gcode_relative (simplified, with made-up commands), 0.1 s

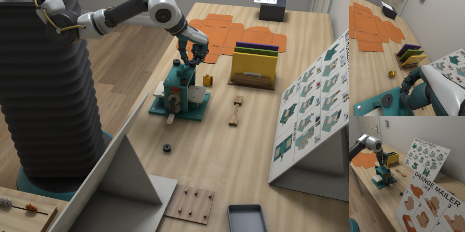R 568 -309 137, -1 0 -100, 90 44 -1, 14, tips 16 31 124, 24 60 126, 6 62 125, -10 43 56, -22 42 51. Base. Camera 521 -1348 720, -1 79 -61, 100 0 -1

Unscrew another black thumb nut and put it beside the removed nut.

G91 G1 X0.7 Y0.0 Z0.8 A-0.2 B0.0 C1.7 S0.9
M100 (thumb) 0.5 -7.0 2.0
M100 (index) 0.5 3.5 1.0
M100 (middle) 0.0 3.5 1.0
M100 (ring) 0.9 0.0 0.0
